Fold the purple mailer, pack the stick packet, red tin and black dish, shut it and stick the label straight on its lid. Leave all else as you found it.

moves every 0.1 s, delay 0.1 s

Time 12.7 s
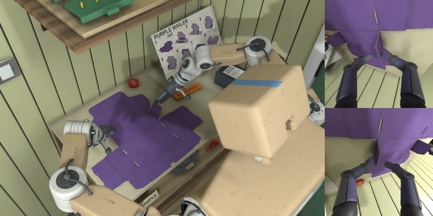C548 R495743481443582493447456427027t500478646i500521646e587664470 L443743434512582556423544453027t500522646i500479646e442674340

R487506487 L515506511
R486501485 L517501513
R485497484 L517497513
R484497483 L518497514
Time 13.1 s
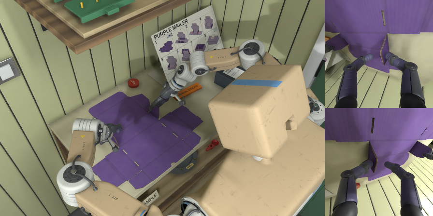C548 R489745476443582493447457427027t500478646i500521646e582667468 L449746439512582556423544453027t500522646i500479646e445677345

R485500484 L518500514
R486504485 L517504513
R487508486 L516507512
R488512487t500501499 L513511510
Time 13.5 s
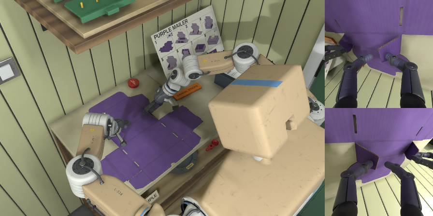C548 R482747469443582493447457427027t500478646i500521646e575668465 L456747445512582556423543453027t500522646i500479646e449678351

R490514489 L511514508t500499500
R493514492 L509514505
R496509494t500501500 L507510503t500499501
R499498496 L504499501
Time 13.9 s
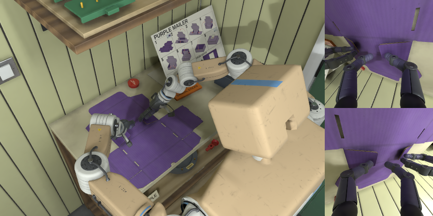C548 R478753466443582493447457427026t500478645i500521646e570672462 L460753449512582556423543453026t500522646i500479646e453681355

R501485499e498490499 L501486499
R503475501t500500501 L499475497
R505469502 L497469495e497479498
R507464504 L495464493
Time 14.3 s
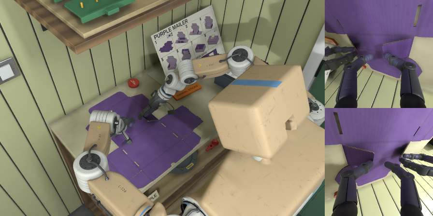C548 R478746466443582493447456427026t500479646i500521646e571669462 L460746449512582556423544453026t500521647i500479646e453679355

R508467505 L494467493t500500499
R506480503 L496479495
hold
hold
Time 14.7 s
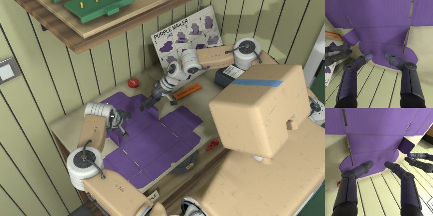C548 R481736468443582493447456427025t500479646i500521646e574661464 L458736447512582556423543453026t500521646i500479646e450671353

hold
R501498499
hold
L501498498
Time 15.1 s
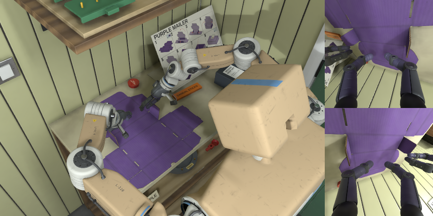C548 R481736468443582493447456427026t500479646i500521646e574661464 L458736447512582556423543453026t500521646i500479646e451671353

R503498500 L498498495
R510497507 L486498485
R518496514 L474498474
R522495517 L464498465
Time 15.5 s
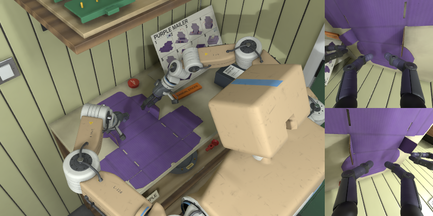C548 R483735470443582493447456427025t500479646i500521646e576661464 L454736443512582556423543453026t500521646i500479646e449671351

R519496512500500499500 L462499459499500499500
R512503494502502494500 L467502452497500498500
R504511470505504487500 L477507446495500495500
R500522445509507478500e446488464 L488513435492500492500
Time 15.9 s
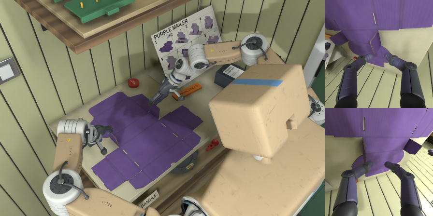C548 R490736472447585495443461428025t500479646i500521646e581660467 L440736426513583554424544452026t500521646i500479646e440671335

R500530431512508472500 L497518429489501490500e488502462
R500533436511508474500 L502521438489501491500e495502470
R501531453508506481500 L504521457492500493500
R503529475505504489500 L505522478495500496500
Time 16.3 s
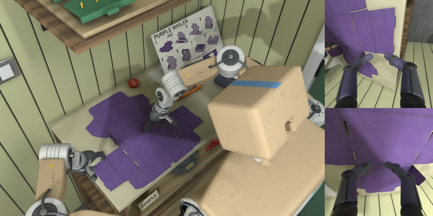C548 R490749447480597512428494431026t500479646i500521646e557657448 L438745399524587543429546446026t500521646i500479646e435673318

R503524491 L504520494
R503517499 L503518501
R502512500 L503517500
R501506499t500499500 L503513501
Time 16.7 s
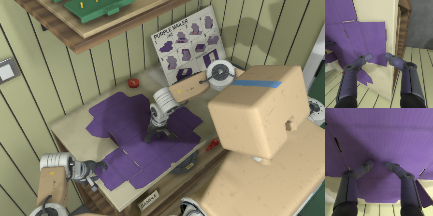C548 R490758444486598516426501433025t500479646i500521646e549665439 L439754396526587541431547445026t500521646i500479646e435677316

L504509502
Rt500499500 L507504506
Ri500501501 L510501508t500502501
Rt500499501 L509500507
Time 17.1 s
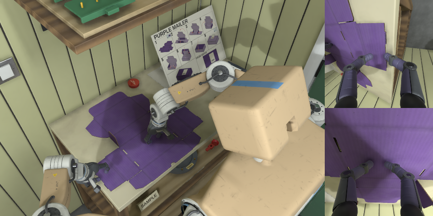C548 R490758443486598517426501433025t500478645i500520646e548665438 L441757397526587541431546445024t500519645i500479646e435679318

Rt500502500i500498500 L508499506t500503502
Rt500506499i500492498 L507498505
Rt500510497i500487496 L506495504
L505489504
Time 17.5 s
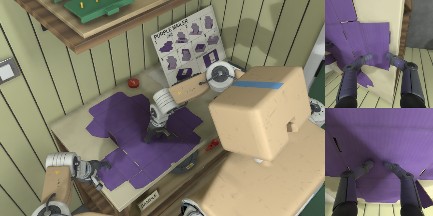C548 R490758444487598517426501433020t500479645i500516645e548665438 L442756398525588540430546444029t500524647i500479646e436679319

Rt500498502i500508503 L506483504t500497500
Rt500494503 L507478505t500494499
Rt500491504 L510477508t500492498
Rt500492504i500509503 L515478512t500490497
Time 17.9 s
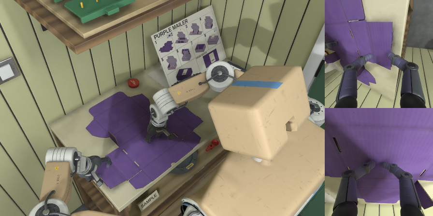C548 R490759443487598517426501433016t500482644i500515645e548665438 L443750400525588540431546444033t500529648i500479646e435676319

Rt500492504i500509503 L517481514t500494498
Ri500510503 L517483514t500500499
Rt500490503 L512486510t500502500
Rt500489503i500509502 L497490496t500502501
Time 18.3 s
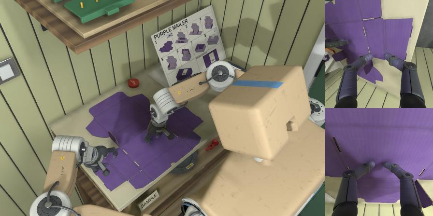C548 R490758443486598516426501433019t500482645i500518646e548665438 L449742406526587541431546445025t500520645i500479646e436673323

Rt500489503i500510502 L483495482
Rt500488503 L477505477
Rt500488503 L479512480e498502486
Rt500488503i500509502 L488510489
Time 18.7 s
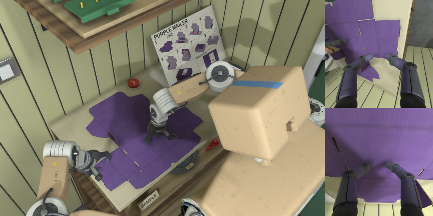C548 R490758443486598516426501433024t500480645i500521646e548665438 L442743399526587541431547445027t500522646i500479646e435673318

Ri500508503 L497503496
Rt500488503
Rt500487503
Rt500488503
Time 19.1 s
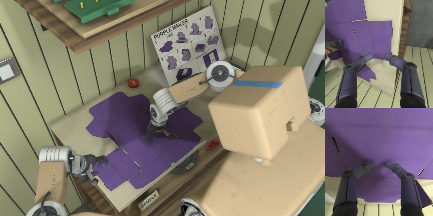C548 R490758443486598516426500433026t500479646i500522646e549665438 L440745397526587541431547445027t500522646i500479646e435673316

hold
hold
Rt500489503 L502499501
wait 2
L501501500
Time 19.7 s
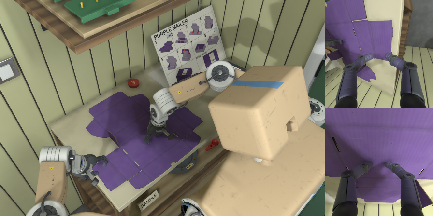C548 R490758443486598516426500433027t500478646i500521646e549665438 L440745397526587541431547445027t500522646i500479646e435673317

L499512498
Ri500507503 L497525496
L499527497
L502522500
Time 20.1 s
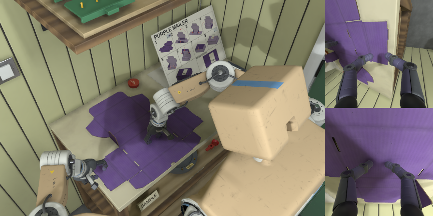C548 R490758443486598516426500433027t500478646i500521647e549665438 L439752396526587541431547445027t500522646i500479646e435676317

Rt500490503 L505512503
L508504505
Rt500491503 L510501507
Rt500491502 L510501507
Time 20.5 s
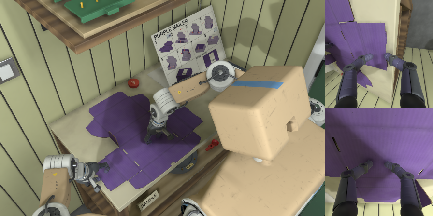C548 R490758443486598516426500433027t500478646i500521647e549665438 L441757398526587541431546445025t500520645i500479646e436679318

Rt500492502i500507502 L508501506
Lt500501501
Rt500497501
Rt500498501
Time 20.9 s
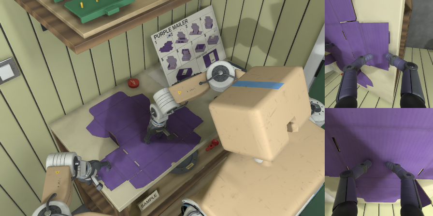C548 R490758443486598516426501433033t500474647i500523647e549665438 L442756399525588540430545444027t500523646i500479646e436679319

Rt500499500i500504501 L505502503
Rt500499500 L506500503
Rt500500501i500503501 L507497504
Rt500501500 L506492504t500498501
Rt500502500i500502501 L506487504t500496500
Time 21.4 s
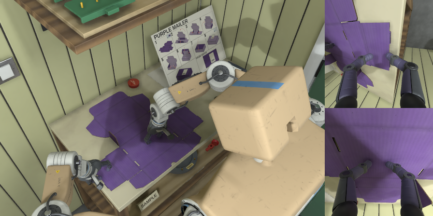C548 R490758443486598516426501433033t500474647i500524647e549665438 L442756399525588540430545444030t500525647i500479646e436679320

Ri500501501 L508481506t500493499
Rt500503500i500500501 L510478508t500491498
L514477511t500489497
Rt500504500i500499501 L517478514t500486497
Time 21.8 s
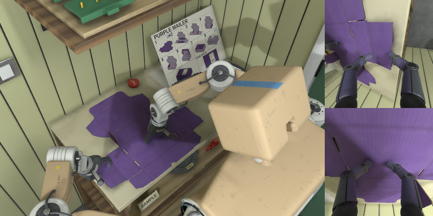C548 R490758443486598516426501433033t500475647i500524647e549665439 L444750400525588540431545444035t500530648i500479646e436676320

Rt500504500 L517481514t500497499
Rt500504500i500498501 L514485512t500502500
L500488498t500504500
Rt500505499i500497501 L484493483e496494486
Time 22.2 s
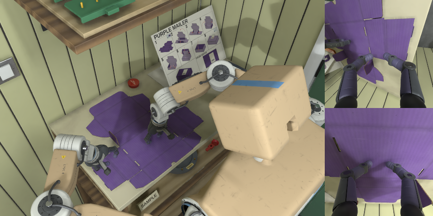C548 R490758444486598516426501433032t500476647i500524647e549665438 L450742406526588541430546445024t500519646i500479646e436673324

Ri500496501 L476504477e497498481
Rt500506499 L478513479
Ri500497501 L487511487
L496503496
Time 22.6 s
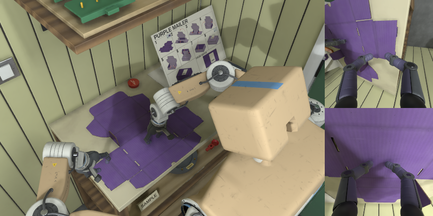C548 R490758443486598516426500433027t500479646i500522647e549665439 L442744398526587541431547445027t500522646i500479646e435673317

hold
hold
R506505497 L503499498
R510504492t500501499i500497500 L505499496
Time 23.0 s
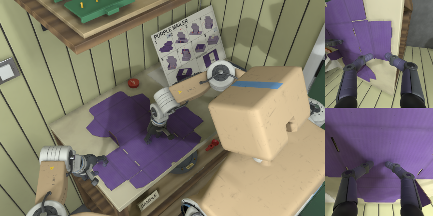C548 R490758443485598516426500433026t500480646i500522647e549665439 L440745397526587541431547445027t500522646i500479646e435673316

R516503486 L506499494
R521503481t500499500 L507499493
R524503476t500498501i500501501 L508499492
R525502474t500497501i500502501e503497504 L508499492
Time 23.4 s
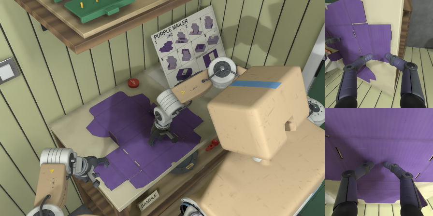C548 R494758439485598516426500433019t500481645i500518646e551664441 L442745395526587541431546445027t500522646i500479646e435673314

R525502473i500503501e501497501 L509499492
R524503476t500497501i500504501e501498501 L509499491
R519503481t500497501i500505501 L510500490
R514502486 L510500489
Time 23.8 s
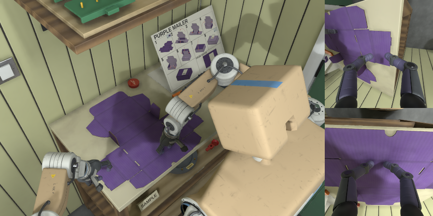C548 R504758429485598517426500433021t500480645i500518646e552661443 L445745392526587541431546445027t500522646i500479646e435674310

R509502491t500496502i500505502 L510500489
R506502494i500506502 L510500489
R505502496t500495502 L510500489
R505503496 L511500488
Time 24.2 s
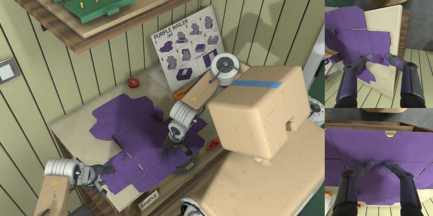C548 R507758425486598517426501433023t500480646i500519646e552661442 L449746387526587541431546445027t500522646i500479646e435675305

Ri500505501 L512499488
R505503496t500496501 L511499488
L511500488
R504503497 L511500488
